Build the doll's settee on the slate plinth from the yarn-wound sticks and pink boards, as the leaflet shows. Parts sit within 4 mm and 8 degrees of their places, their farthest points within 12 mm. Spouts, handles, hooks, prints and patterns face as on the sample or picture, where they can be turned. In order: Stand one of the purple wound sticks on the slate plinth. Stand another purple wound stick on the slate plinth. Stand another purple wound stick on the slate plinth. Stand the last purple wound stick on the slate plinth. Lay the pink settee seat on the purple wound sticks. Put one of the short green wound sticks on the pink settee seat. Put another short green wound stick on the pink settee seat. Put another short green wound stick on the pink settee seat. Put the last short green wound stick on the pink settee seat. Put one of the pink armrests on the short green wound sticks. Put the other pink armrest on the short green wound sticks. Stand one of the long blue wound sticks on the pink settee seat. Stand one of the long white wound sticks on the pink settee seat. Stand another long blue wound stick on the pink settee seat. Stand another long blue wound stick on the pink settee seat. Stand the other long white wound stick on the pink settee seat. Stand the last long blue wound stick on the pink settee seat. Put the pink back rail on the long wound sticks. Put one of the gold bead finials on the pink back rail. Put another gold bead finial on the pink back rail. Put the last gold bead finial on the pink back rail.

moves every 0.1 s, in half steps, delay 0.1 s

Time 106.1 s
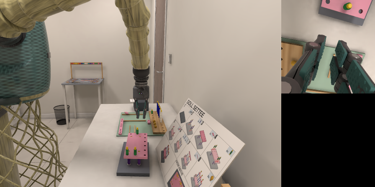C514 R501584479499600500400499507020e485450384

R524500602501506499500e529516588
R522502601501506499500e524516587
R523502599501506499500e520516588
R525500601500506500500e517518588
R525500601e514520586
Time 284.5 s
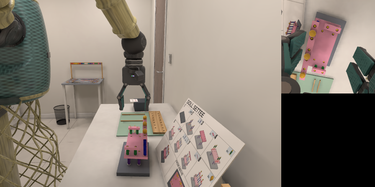C514 R495553416499600501400499502081e441414344

hold
hold
hold
hold
hold
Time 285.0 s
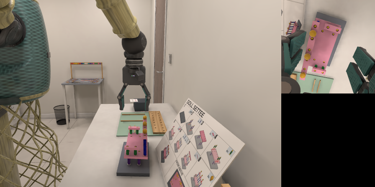C514 R495552416499600501400499502081e441414344

hold
hold
hold
hold
hold
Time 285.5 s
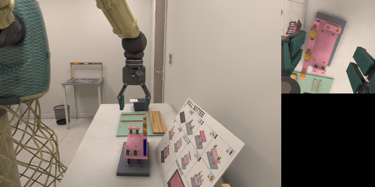C514 R495552416499600501400499502081e441414344

done
